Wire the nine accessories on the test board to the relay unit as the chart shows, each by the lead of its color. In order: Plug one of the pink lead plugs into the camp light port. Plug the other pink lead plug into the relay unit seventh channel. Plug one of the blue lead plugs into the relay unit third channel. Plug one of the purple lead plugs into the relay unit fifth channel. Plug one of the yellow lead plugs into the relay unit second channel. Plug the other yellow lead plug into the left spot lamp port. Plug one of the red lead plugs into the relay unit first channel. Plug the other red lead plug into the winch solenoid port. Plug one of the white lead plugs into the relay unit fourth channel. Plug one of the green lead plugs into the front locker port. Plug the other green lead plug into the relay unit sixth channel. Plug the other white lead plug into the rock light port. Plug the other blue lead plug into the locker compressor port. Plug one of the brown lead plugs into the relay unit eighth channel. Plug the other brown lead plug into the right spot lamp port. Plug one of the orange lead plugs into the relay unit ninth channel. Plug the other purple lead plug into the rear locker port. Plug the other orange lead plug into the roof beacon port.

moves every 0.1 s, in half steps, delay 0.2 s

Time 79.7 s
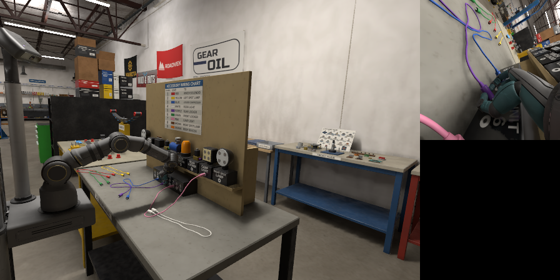C509 R433619574510597522427492568006t522526590i516551592m505538553e394544502

Rt494497501i498505500m500498506
Rt495500501m500499506
R499498498502502499500m500500505
R499496496507508494500t498501500
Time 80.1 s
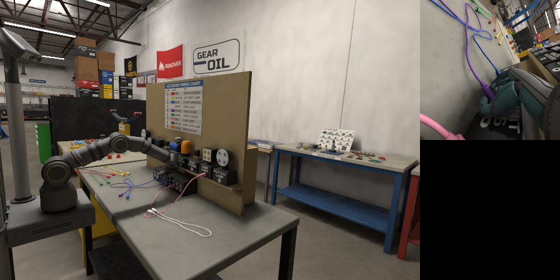C509 R433620574510597522427492568013t517521591i515557592m505536558e394545502

R496494493513514488500
R493494489519520485500m500500501
R490494486520522482500
R493496488515518486500
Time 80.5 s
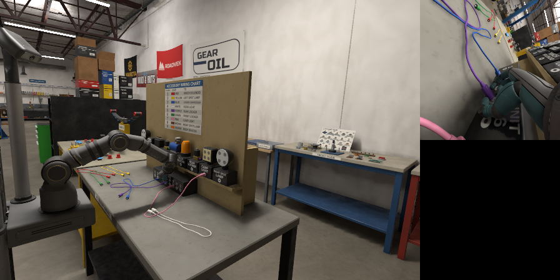C509 R433619574514596525430491571012t514522591i514557592m505537562e393542501

hold
R497498497
Rt500503500i500497500
Rt500505500i500495500
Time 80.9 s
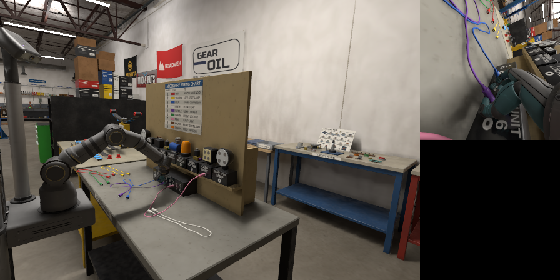C509 R432619572523592531436490576012t514522591i514557592m505536562e392535496

hold
Ri501495500
Ri501495500
Rt500501500i501495500
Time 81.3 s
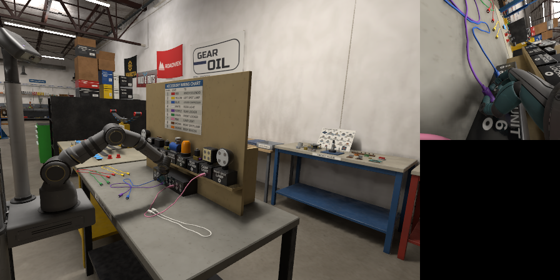C509 R432619572523592531436490576006t514526591i515553592m505536562e391534496

Rt500502500i500500499
Rt500501498i500496498
Rt501508495i502490494m500500498
Rt502514491i503484490m500500497
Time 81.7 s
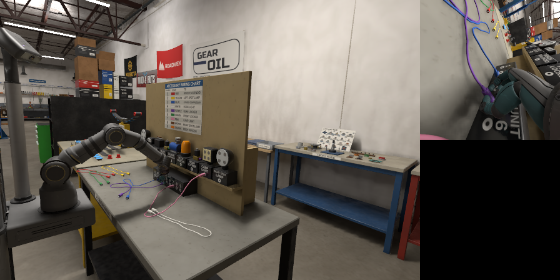C509 R432618572523592531436490576004t514527591i515551592m505536562e391534496

Rt502517490i503484489
R502500501t502518490i503483489m500500497
R505500503m500500497
R510498506
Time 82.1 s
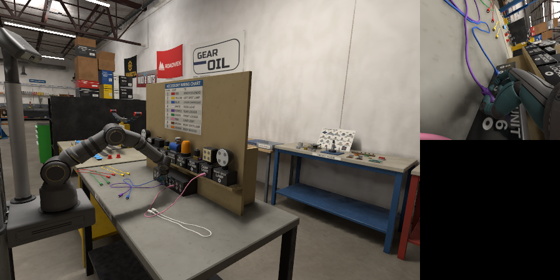C509 R432619572523592531436490576004t515527590i516549592m505537559e391534496

R512498507m500500497
R515498508
R517498510
R517500510t500519488m500500498
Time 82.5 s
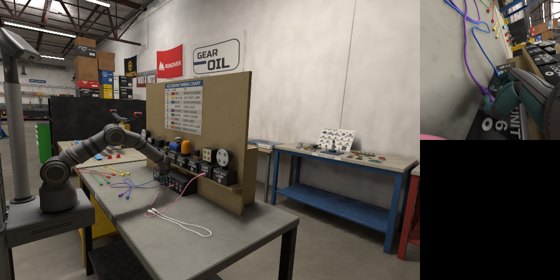C509 R432619573523592531436490576004t516526591i515549592m505537556e392535496

R519500509
R517500508
hold
Rm500501499
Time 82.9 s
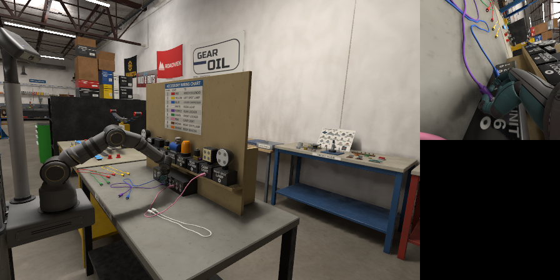C509 R433618574523592531436490576004t518526591i515549591m505537554e392536497

hold
hold
hold
R515496500t498519488i504482489
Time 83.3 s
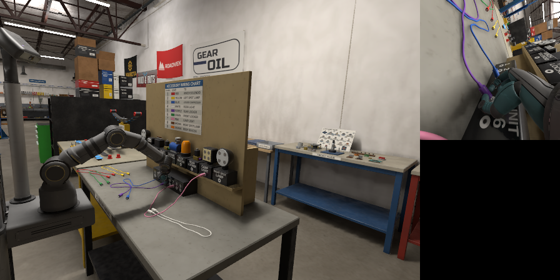C509 R433618574523592531436490576004t518527591i515549591m505538553e392536497

R518494499
R521494501
R521496503t498519488i504482487
hold
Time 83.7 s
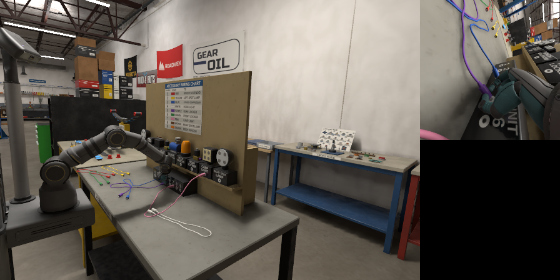C509 R434618574523592531436490576004t518527591i515549592m505538553e392536497

hold
hold
hold
hold
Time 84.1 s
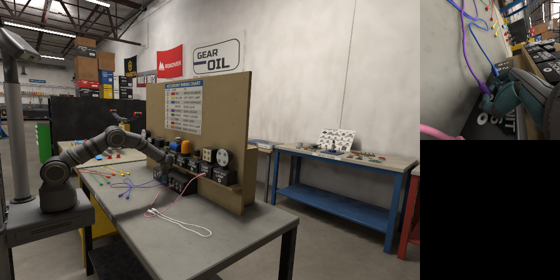C509 R434618574523592531436490576003t517528590i515550593m505538553e392537497

hold
hold
Rt499518489i504480486
R515498500
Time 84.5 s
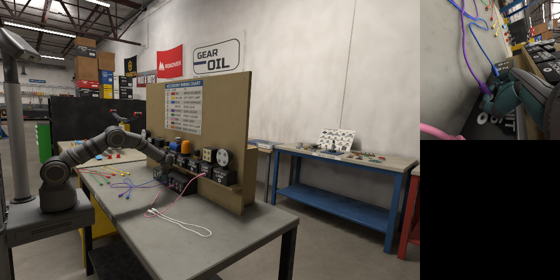C509 R435618574523592532435490576003t516528590i515550593m505538553e392537497

R515496500
R517494502
R519494503
R520494505
R520494505t501518489
hold
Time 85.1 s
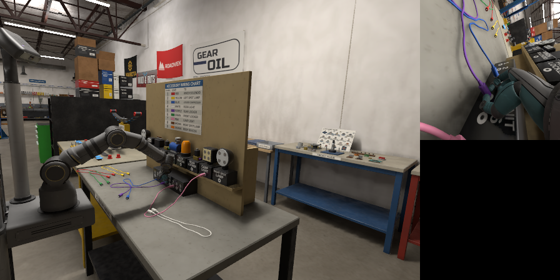C509 R435618574523592531435490576003t516528590i515550593m505538553e393537497

hold
hold
R523492502
R525490500
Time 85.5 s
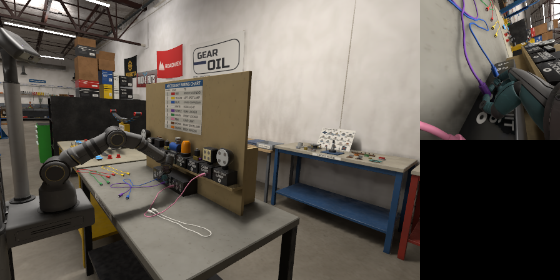C509 R435618575523592532435490575003t516528590i515550593m505538553e393538498

R527488501
hold
hold
hold
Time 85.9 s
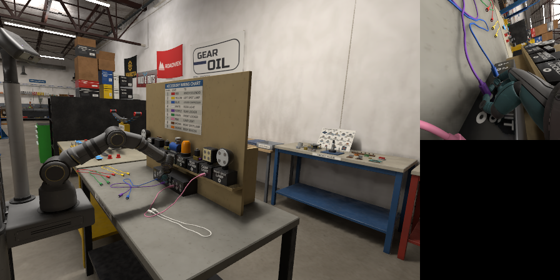C509 R435617575523592532435490575003t516528590i515550593m505538553e393538498

hold
R528490503
hold
R530490504
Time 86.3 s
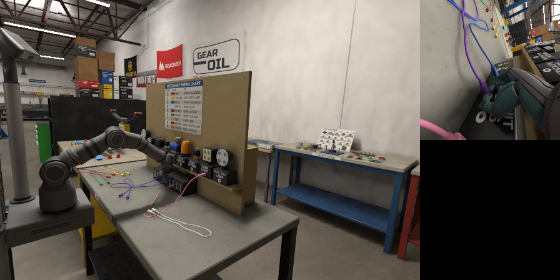C509 R435617575523592532434490575003t517528590i515550593m504538553e393538498

hold
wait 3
R515494500
R501498498t500514492i503484489m501500500
R497500497t500505498i501494497
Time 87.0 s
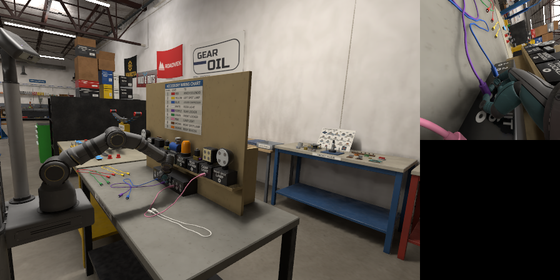C509 R435617575523592532434490574003t517528590i515550593m504538553e393538498

Rt500499500i500501500m499500500
Rm499500500
Rt501498500i500502500
Rt501497500i500503500
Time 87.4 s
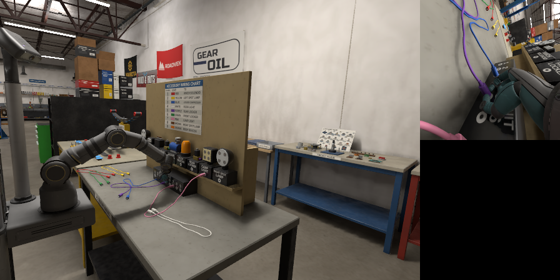C509 R435617574524592532435490576004t516527591i515550593m504538553e392536497

Rt500494500i500507499m501500501
Rt499494500i499508499m501500504
Rt498496500i499505499m501499505
Rm501499509
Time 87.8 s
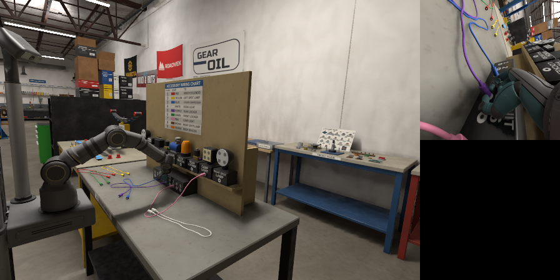C509 R435617574523592531436490576009t517524590i515554593m504538553e392536497

R498500499m501500508
R487504491t499500500i500499499m501501508
R477508483m501501506
R476508481m500501503
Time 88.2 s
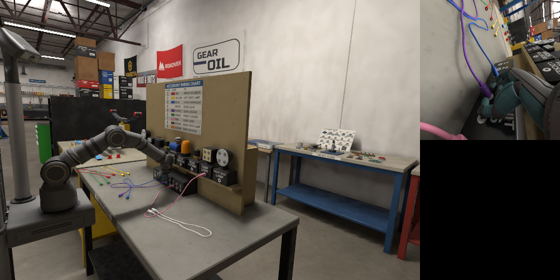C509 R435617574523592531436490576014t515521590i514559592m505536561e392536497

Rm500500498
Rm499499496
hold
hold
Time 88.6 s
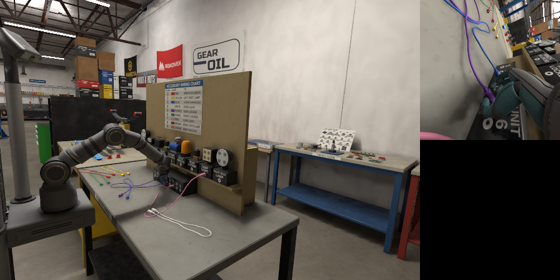C509 R432619572523592531436490576014t514521590i515558591m506537566e391534495

R500500500
Rt500503500i500498500
Rt500505500i500495500
R502500501
Ri500495500
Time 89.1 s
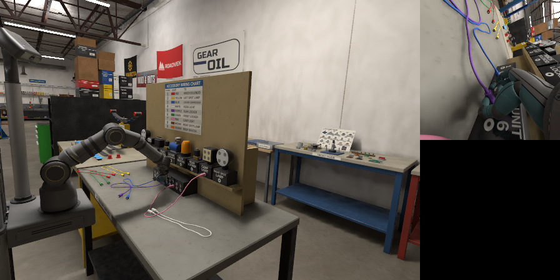C509 R431619572523592531436490576012t514522590i515557591m505536563e391534495

Ri500495500
Rt500501500
Rt500502500i500495500
Rt500498500i500499500
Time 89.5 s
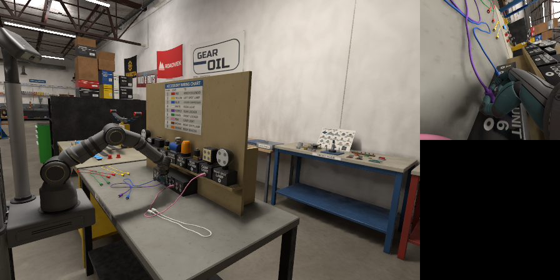C509 R432619572523592531436490576005t514526590i515552592m505536562e392534495

Rt501505497i502493496m500501499
Rt502513493i503487492m500500497
R504500501t502518489i503483488
R505500503t502517491i503484490m500500497
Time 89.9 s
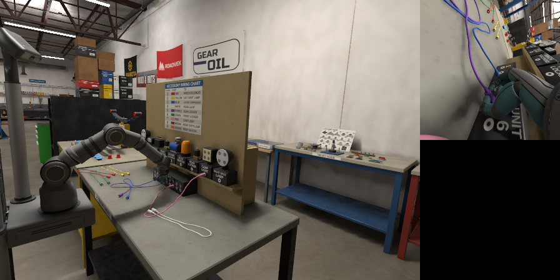C509 R431619572523592531436490576004t515526590i516549591m505536562e392534495

R510498506t502518490i504483489m500500497
R510498508
R513498509m501500497
R515496510
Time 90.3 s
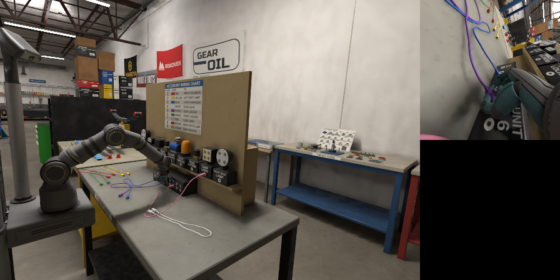C509 R432619572523592531436490576002t515528589i516549591m505536558e392534495

R517496510
R517498508t500516491m500500498
Re498504509
hold
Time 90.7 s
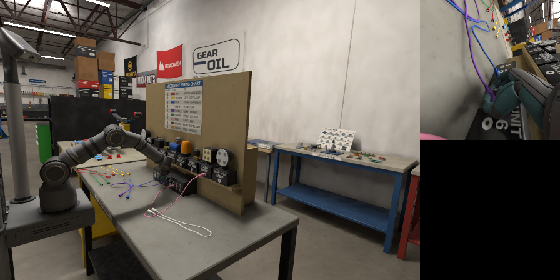C509 R432619573523592531436490576002t517528589i515549591m506536556e392536496

Rm500501498
hold
hold
hold
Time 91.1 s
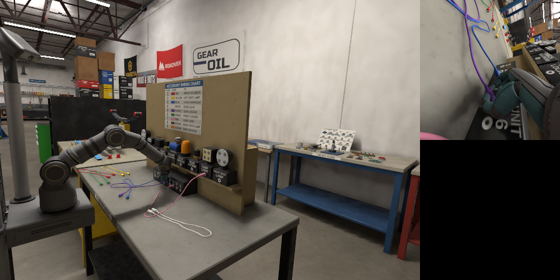C509 R433619573523592531436490576002t517528589i515549591m506537553e392536497

R509498502
R504498499t499512494i503486492
Rt500504499i501495498
R504498499500502500500t500499500i500501500
Rt500499500
Rt500498500i500502500
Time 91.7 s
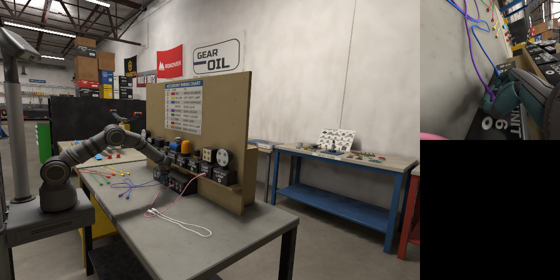C509 R432619573523592531436490576003t517528589i515550591m506537553e392535497

Rt500498500i500502500
Rt499494501i499506500m500500502
Rt498494501i499507500m500499505
Rt498496501m500500505
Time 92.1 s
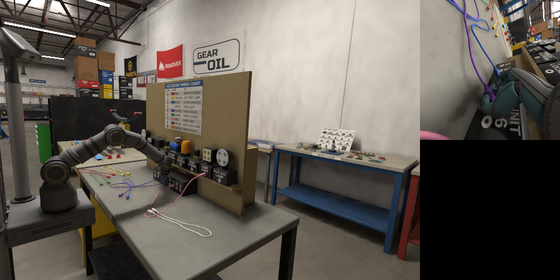C509 R433619573523592531437490577007t517525589i515553591m506537553e392535497

Rt498499500i500502500m500500505
Rm500500505
Rt499500500
hold
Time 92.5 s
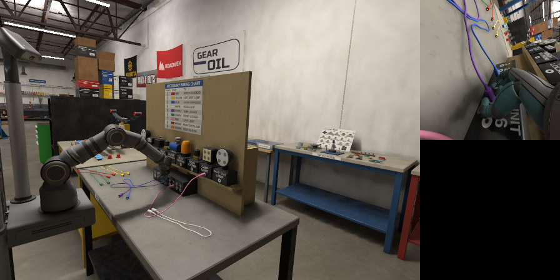C509 R433619573523592531437490577014t515521590i514559592m506537558e392535497

Rm500500501
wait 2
R491478490
R482456478
R464438464
R448432452
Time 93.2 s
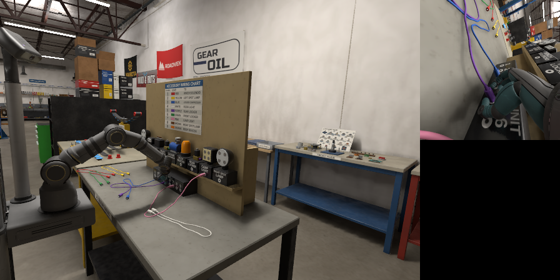C509 R433619573523592531436490577014t514521590i514558592m506537562e391535497

R441438451
R446448454
R463466469
R478480481
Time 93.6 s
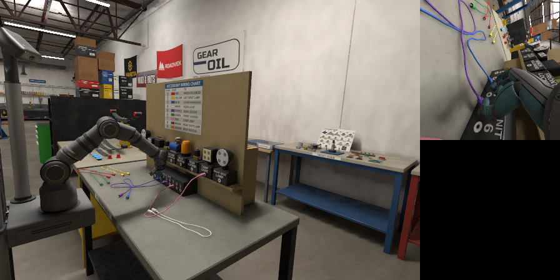C509 R427609567524592531437490577014t514521590i514558592m506537562e386525491

hold
hold
hold
hold
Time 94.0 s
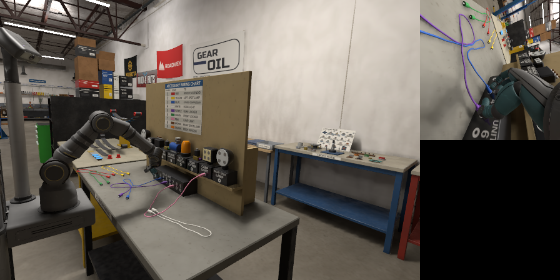C509 R422605563523592531436490577014t514521590i514558592m506537562e381520488

hold
hold
hold
R502498499
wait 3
B500504500
B499517500
B497533500
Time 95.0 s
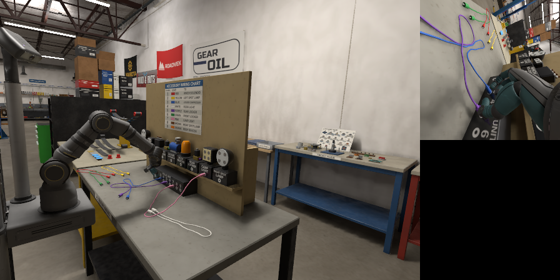C509 R422605563523592531436490577014t514521590i514558592m506537562e381519488

B496545500
B496548500
B496541501
B497527501
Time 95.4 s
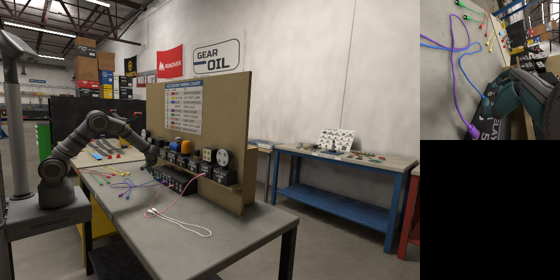C509 R412605573523592531436490577014t514521590i514558592m506537562e373519496

hold
hold
hold
hold
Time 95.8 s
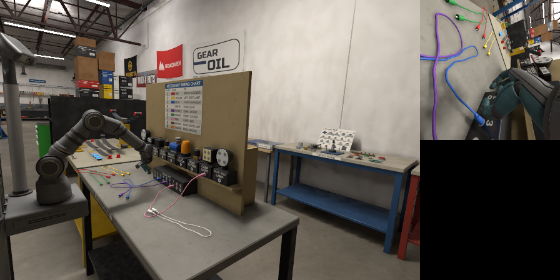C509 R405605580523592531436490576014t514521590i514558592m506537562e365519504

hold
hold
hold
R482500519494514500500
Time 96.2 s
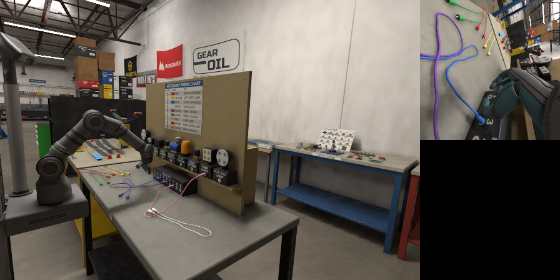C509 R406605580523592531436490576014t514521590i514558592m506537562e365519504

R463500541487530499500
R439500566480548501500
R422500581473562501500
R414500589473570501500
R409500595475574498500
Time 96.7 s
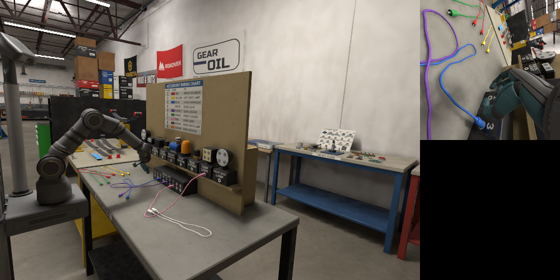C509 R402605584526594524445494583014t514521590i514558592m506537562e361518506

R407500600481576497500
R405498602486578493500
R406496604492578492500
R406494604496578486500
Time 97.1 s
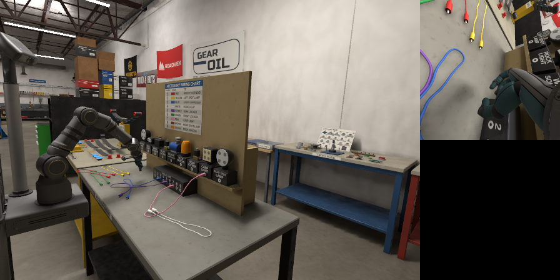C509 R389606596530596499478508597014t514521590i514558592m506537562e348516516

R408492603502578483500
R407492601507578480500
R407496600512576476500
R409504593514572476500
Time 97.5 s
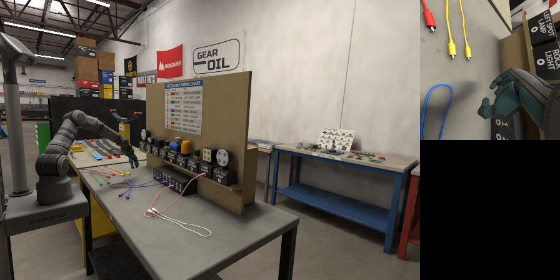C509 R375607610529594482518513598014t514521590i514558592m506537562e324524532

R424524572511556480500
R445540550508540485500
R470540527
R487528512503512495500
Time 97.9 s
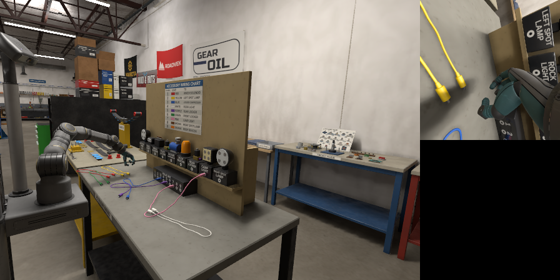C509 R362607623531592476553504584014t514521590i514558592m506537562e306543541

hold
hold
hold
hold
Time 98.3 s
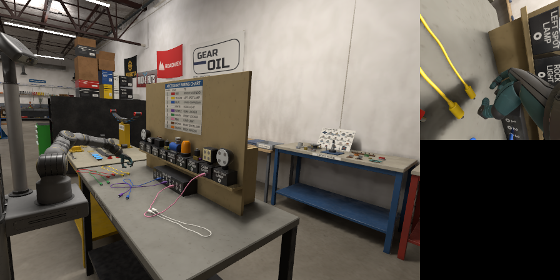C509 R358612627532591475562500579014t514521590i514558592m506537562e304551544

R501520502501498502500
R501540502501496502500
R499554504
R499556502
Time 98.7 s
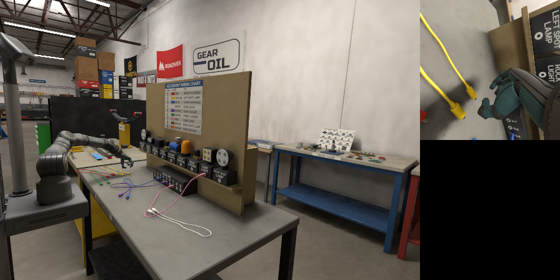C509 R358613627532591475562500579014t514521590i514558592m506537562e304552544

R501550502
R502544499
R502532499
hold
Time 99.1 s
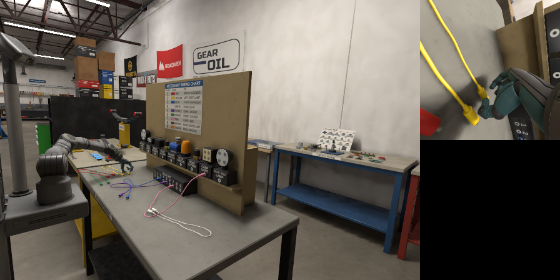C509 R358622628532591475561500580014t514521590i514558592m506537562e305556545

hold
Rt500503500i500497500
Rt500505500i500495500
Ri500495500
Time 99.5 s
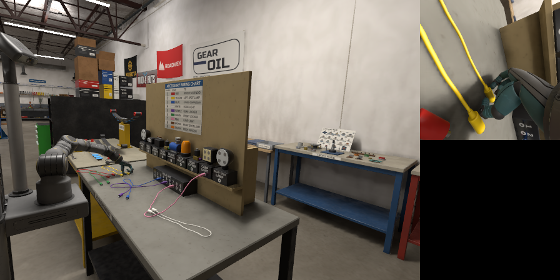C509 R358625628532591475560500580014t514521590i514558592m506537562e305558545

Ri500495500
Ri500495500
Rt500501500i500495500
Rt501502500i501495500
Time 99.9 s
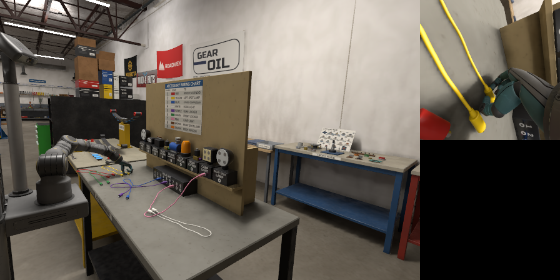C509 R358625628532591475560500580006t514525590i515553592m506537562e305558545

Rt500501499i500498499
Rt501507496i502493495m500500498
Rt501513493i502488492m500500497
Rt502514493i503488492
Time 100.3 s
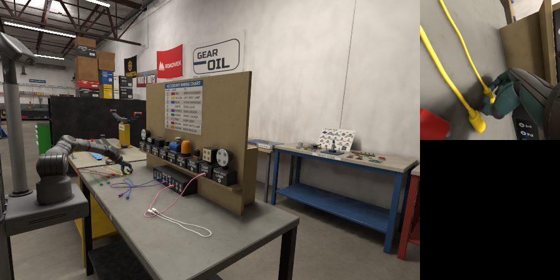C509 R358625628532591475560500580005t514525590i515550592m506537562e305558545

Rt501512495i500488494m500500497
Rt503512495m500500497
Rt502508497i501492496
Rt502505498i500494497m500500497
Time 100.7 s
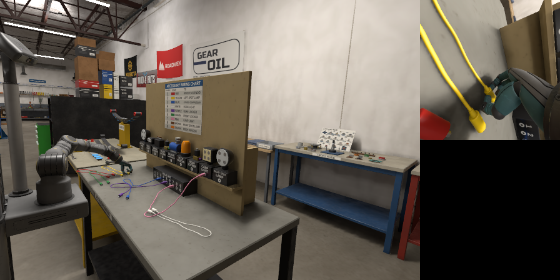C509 R358625628532591475560500580002t514527589i517548591m506537558e305558545

hold
Rm500500498
Rm500500498
Rt501505499i501495498
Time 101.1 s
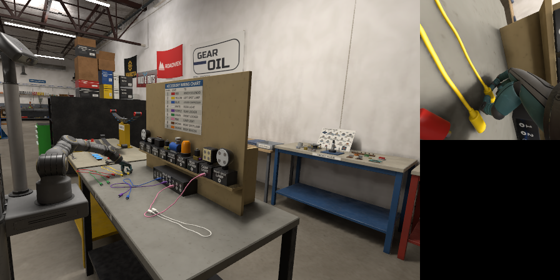C509 R358625628532591475560500580003t515527590i516549591m506537555e305558545

Rt500502499i500498499m500500501
Rt500499500i500501500
hold
Rt500498500i500502500
